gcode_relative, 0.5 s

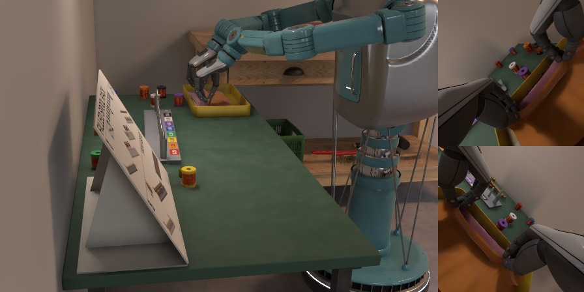R 599 -262 53, 0 0 -100, 99 15 0, 0, tips 15 39 124, 22 53 125, 4 53 124. L 596 -98 51, 0 0 -100, -99 12 0, 0, tips 15 -40 124, 22 -53 125, 5 -52 125. Base. Camera 892 1693 535, -18 -92 -34, -98 18 3

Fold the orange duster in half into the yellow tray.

T1 G91 G1 X1.3 Y-3.9 Z-3.1 A0.0 B0.0 C4.7 S0.0
T2 G91 G1 X-13.3 Y-3.9 Z-3.2 A0.0 B0.0 C4.6 S0.5
